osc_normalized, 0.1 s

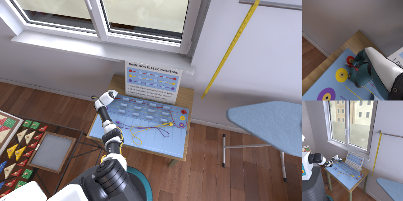R 608 -405 -5, 3 4 -100, 77 -64 0, 0, tips 18 36 106, 19 56 107, 6 44 69, -9 40 61, -21 40 55. Base. Camera -93 -279 1118, 39 -29 -88, -61 -79 -1

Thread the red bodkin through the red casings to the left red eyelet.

[0.013, 0.041, 0.001, 0.016, -0.004, 0.063, 1.00, -0.005, -0.006, 0.000, 0.000, 0.000, 0.000, 0.000, 0.000, 0.000, 0.000, 0.000, 0.000, 0.000, 0.000, 0.000, 0.000, 0.000, 0.000]
